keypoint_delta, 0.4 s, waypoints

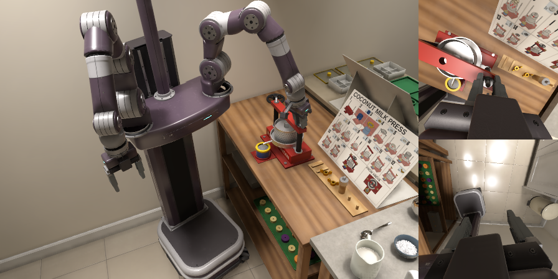R -335 733 739, 1 100 -1, -83 0 -56, 78. L 291 853 1117, 22 96 16, 56 1 -83, 23. Base. Camera 1831, -7 63 78, 99 11 0

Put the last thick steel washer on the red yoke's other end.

R500500500 L499502499524499468479498534 B500500500
